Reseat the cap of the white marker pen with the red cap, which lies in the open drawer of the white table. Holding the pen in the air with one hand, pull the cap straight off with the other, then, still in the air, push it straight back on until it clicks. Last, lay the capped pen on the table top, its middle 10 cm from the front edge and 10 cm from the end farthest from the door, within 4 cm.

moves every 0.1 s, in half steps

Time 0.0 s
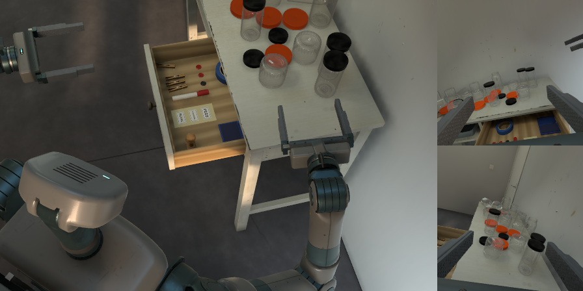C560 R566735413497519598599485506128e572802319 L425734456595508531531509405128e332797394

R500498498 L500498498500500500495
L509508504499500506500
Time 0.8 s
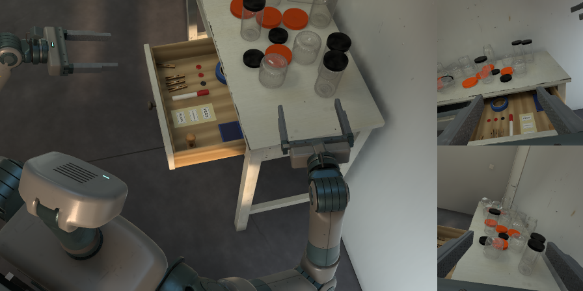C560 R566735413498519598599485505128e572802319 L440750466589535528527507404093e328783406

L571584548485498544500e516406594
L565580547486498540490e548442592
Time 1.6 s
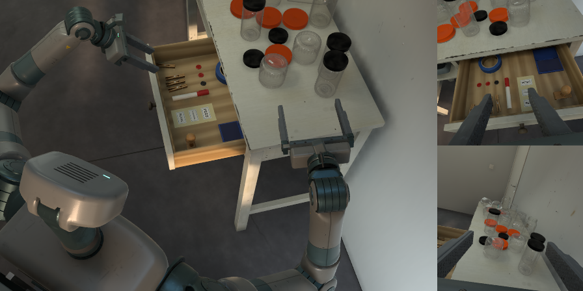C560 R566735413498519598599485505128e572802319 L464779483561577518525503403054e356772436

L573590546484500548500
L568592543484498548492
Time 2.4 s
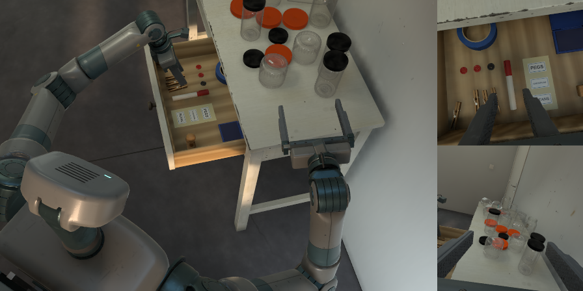C560 R566735413497519598599485505128e573802319 L482815494530595507524499403045e393772446

L519614507
L512592501
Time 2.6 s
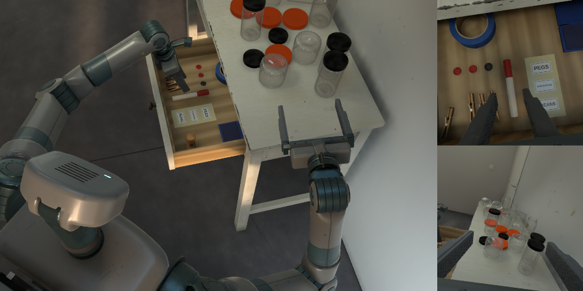C560 R566735413497519598599485505128e573802319 L484823495530595507524499403045e395777444

L506556499
L502528499
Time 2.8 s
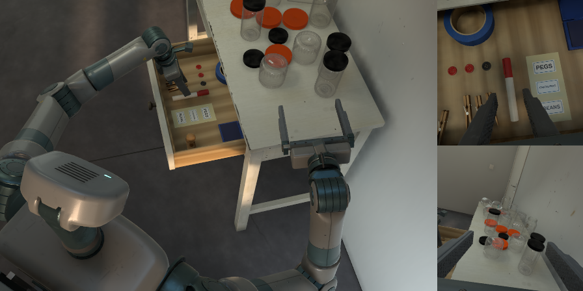C560 R567735413497519598599485505128e573802319 L484829495530595507524500403045e395779442

L500508498502500500500
hold
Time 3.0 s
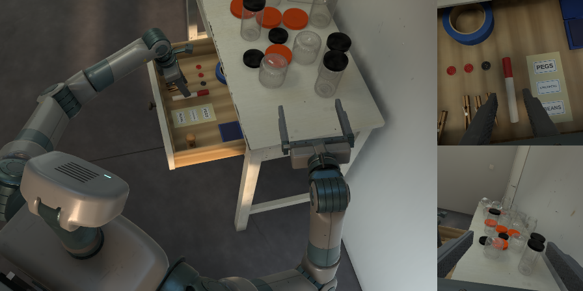C560 R566735413497519598599485506128e572802319 L485830495530595508524500403045e395780442

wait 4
L499496498
hold
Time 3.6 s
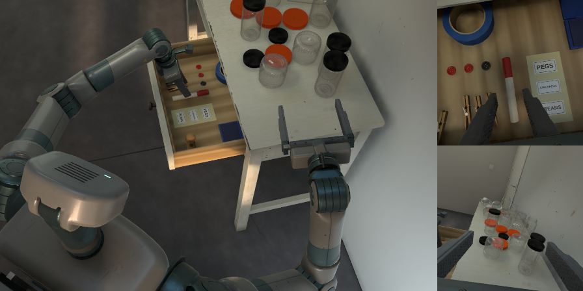C560 R566735413497519598599485506128e572802319 L485830495530595508524500403045e395780442

L499496498
hold
hold
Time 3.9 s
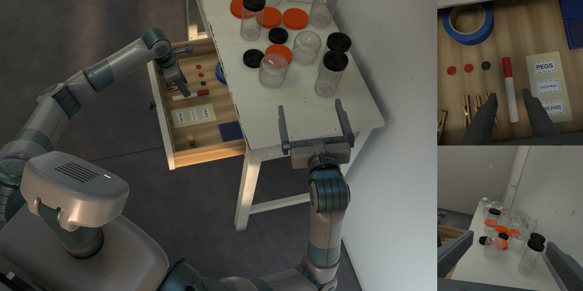C560 R566735413497519598599485506128e572802319 L484830495530595508524500403045e395780442

L500512498500500500497
L502526499500500500494
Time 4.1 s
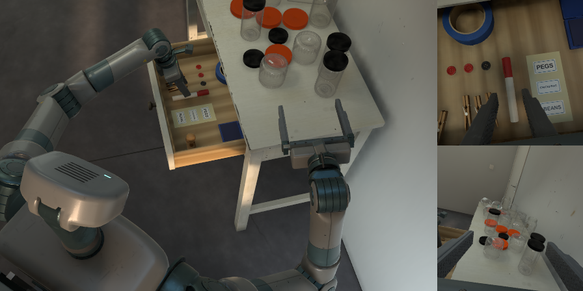C560 R566735412497519598599485506128e572802319 L484831495530595508524500403039e395780442

L504540499
L504542501500500500497
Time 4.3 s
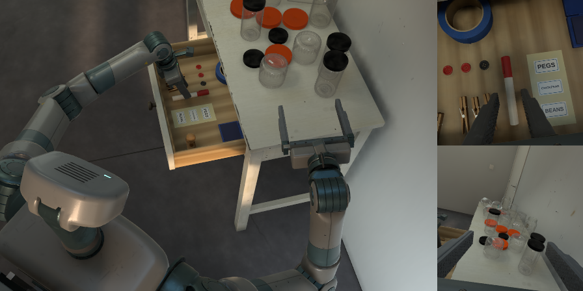C560 R566735413497519598599485506128e572802319 L485834495530595508524500403036e396781441

L504542499
L502538499
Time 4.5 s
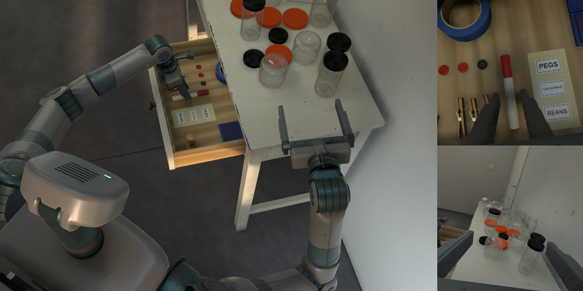C560 R566735413497519598599485506128e572802319 L485838495530595507524500403036e396782441

L500526498
L500514500
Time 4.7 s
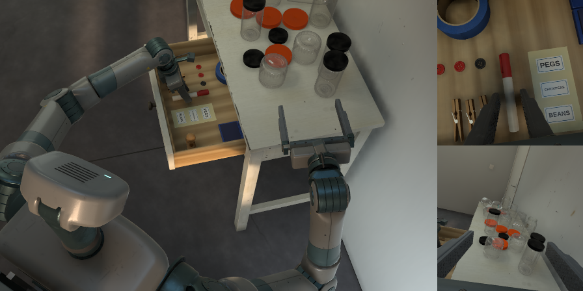C560 R566735413497519598599485506128e572802319 L485840495530595507524500403036e397783440

hold
L500500500500500500492
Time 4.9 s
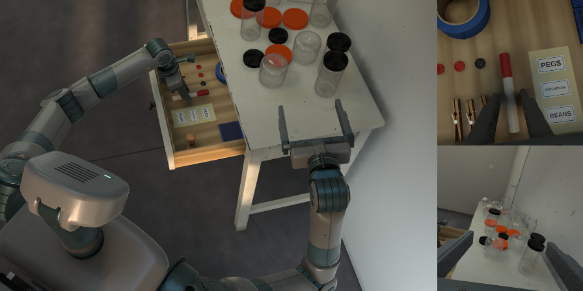C560 R566735413497519598599485506128e572802319 L486841495530595507524500403036e397784440

hold
hold
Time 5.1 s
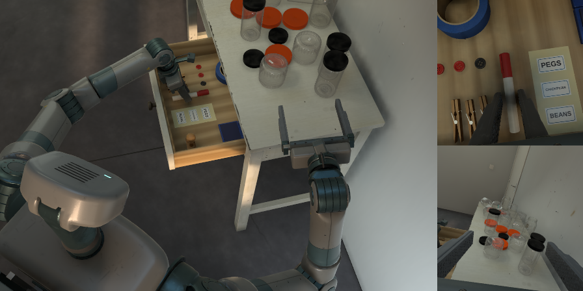C560 R566735413497519598599485506128e572802319 L486841495530595507524500403028e397784440

hold
L499496498500500500472
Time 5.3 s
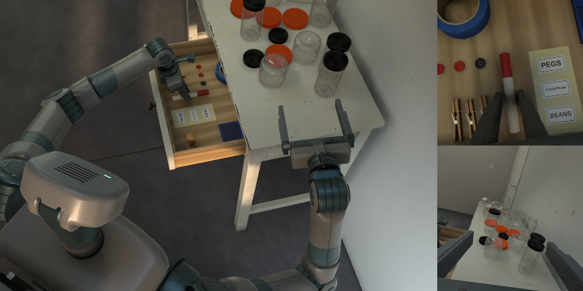C560 R566735413497519598599485506128e572802319 L486841495530595507524500403016e397784440

hold
hold
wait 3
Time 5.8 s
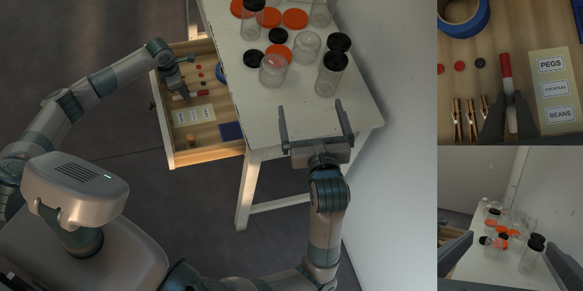C560 R566735413497519598599485506128e572802319 L485841495530595507524500403016e397783440

R485508503496492491491 L500470498
R472516506495484480481 L500440498
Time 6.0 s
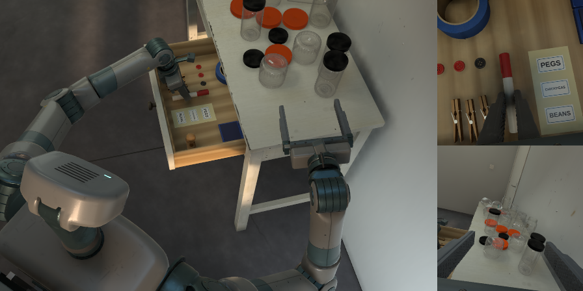C560 R566735413497520598599484506119e573802319 L485840495530595507524500403016e397783440

R463522510490478473500 L500400500502500499500
R459526509489474470490 L499376498502504499500e501460523
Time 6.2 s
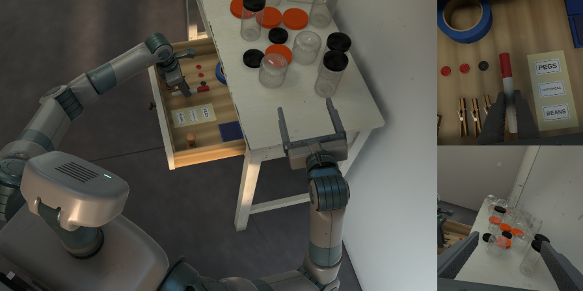C560 R563737414493523597597477513109e574801318 L486833495530595508524500403016e396781442

R459526509489474470500 L500358498511512498500
R459526509489474470491 L503354497519524498500
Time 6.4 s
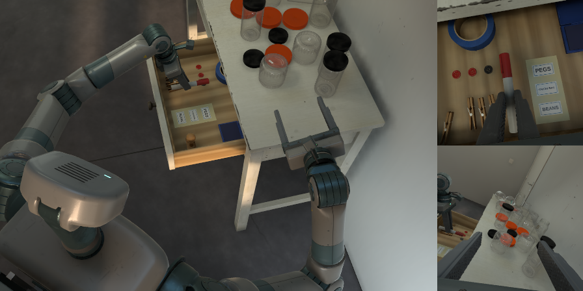C560 R561739414489526596594471519099e576799317 L486825495530595508523501403016e396777444

R459526509489474469500 L511354490528532496500
R459526509489474469490 L518360478530536495500
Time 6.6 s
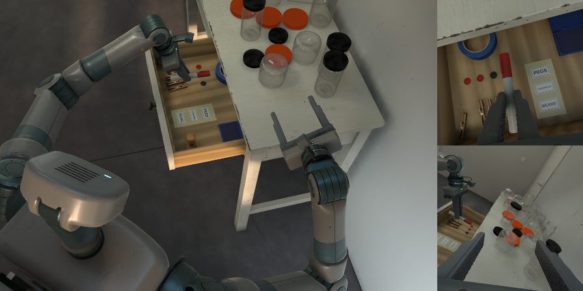C560 R557742416483531594588462528090e578797317 L486810495532594513514509401016e394773446

R460528511489474470500 L530372460532538495500
R460526511489474470491 L540386444532538495500
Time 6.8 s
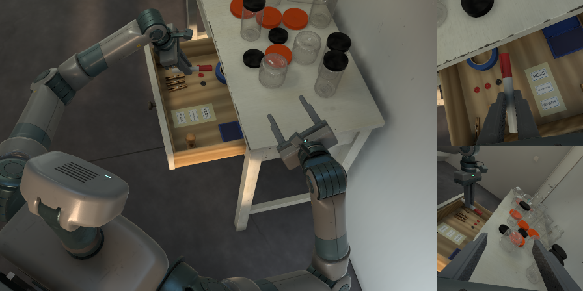C560 R553744417479536591582456536080e580795318 L488799492535592518504518402016e393769447

R463526510489474470500 L551402424532538495500
R463526510489474470490 L561416410532538495500
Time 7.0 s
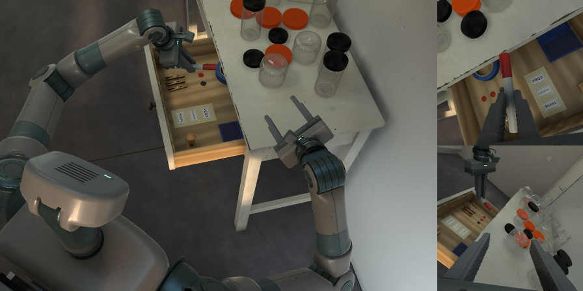C560 R550747418476541588575451543071e582792319 L492790487539589523494528404016e393766448

R465526510489474470500 L571430396532536495500e538498503
R467526510489474469491 L574442388532536495500
